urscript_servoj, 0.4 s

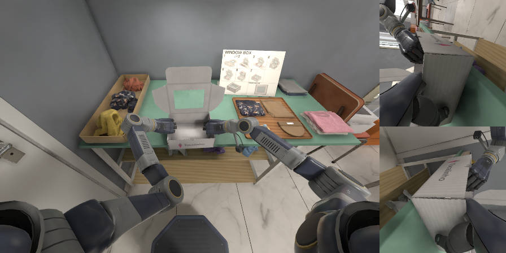R joints 51 58 -89 86 83 -41 -86, 570 -113 28, 65 6 -76, -9 100 0, 2, tips 14 35 124, 21 52 125, 5 52 124, -12 52 121, -28 51 109. L joints -37 42 65 85 15 -94 -132, 574 111 33, 65 -7 -76, 10 100 0, 2, tips 13 -38 123, 20 -55 124, 4 -53 126, -13 -52 122, -28 -54 109. Torso joints 507. Base. Head 0 49. Camera 104 -1 587, 66 0 -75, 0 -100 0
servoj([0.8952, 1.0186, -1.5528, 1.4980, 1.4513, -0.7088, -1.5067]) # right
rq_move(251) # right
set_thumb([0.014, 0.035, 0.124]) # right
set_index([0.021, 0.052, 0.125]) # right
set_middle([0.005, 0.052, 0.124]) # right
set_ring([-0.012, 0.052, 0.121]) # right
set_little([-0.028, 0.051, 0.109]) # right
servoj([-0.6505, 0.7265, 1.1408, 1.4896, 0.2554, -1.6456, -2.3076]) # left
rq_move(251) # left
set_thumb([0.013, -0.038, 0.123]) # left
set_index([0.020, -0.055, 0.124]) # left
set_middle([0.004, -0.053, 0.126]) # left
set_ring([-0.013, -0.052, 0.122]) # left
set_little([-0.028, -0.054, 0.109]) # left
set_torso([0.507])
set_base([0.000, 0.000, 0.0000])
set_head([0.0008, 0.8489])

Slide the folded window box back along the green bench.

servoj([0.9010, 1.0128, -1.5502, 1.5006, 1.4530, -0.7096, -1.5266]) # right
rq_move(255) # right
set_thumb([0.017, 0.052, 0.118]) # right
set_index([0.020, 0.043, 0.121]) # right
set_middle([0.005, 0.049, 0.123]) # right
set_ring([-0.012, 0.051, 0.121]) # right
set_little([-0.027, 0.050, 0.109]) # right
servoj([-0.6474, 0.7146, 1.1461, 1.4821, 0.2675, -1.6387, -2.3327]) # left
rq_move(255) # left
set_thumb([0.016, -0.050, 0.119]) # left
set_index([0.020, -0.052, 0.123]) # left
set_middle([0.004, -0.047, 0.123]) # left
set_ring([-0.012, -0.050, 0.121]) # left
set_little([-0.028, -0.053, 0.109]) # left
set_torso([0.505])
set_base([0.000, 0.000, 0.0002])
